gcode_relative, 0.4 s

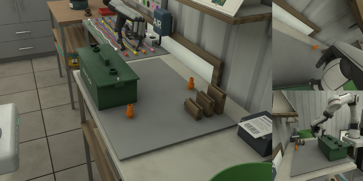R 663 229 184, -12 -24 -96, 88 -47 1, 24, tips 22 35 176, 21 99 178, 9 62 105, -14 57 93, -31 55 84. Base. Camera 321 -763 612, 30 80 -52, 94 -35 0

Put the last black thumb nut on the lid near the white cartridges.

G91 G1 X48.6 Y-73.8 Z-29.2 A-6.9 B3.3 C11.4 S23.5
